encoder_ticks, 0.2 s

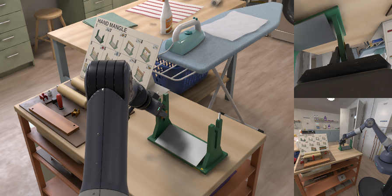R joints 5 54 65 -47 37 -106, 719 -153 106, 46 -48 -75, 72 69 1, 21. Torso joints 525. Base. Camera -335 -102 860, 84 0 -55, -3 -100 -4
2103,2668,2787,1516,2465,845,21,525,0,0,2048

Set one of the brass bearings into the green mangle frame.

2103,2684,2791,1497,2451,869,0,525,0,0,2048
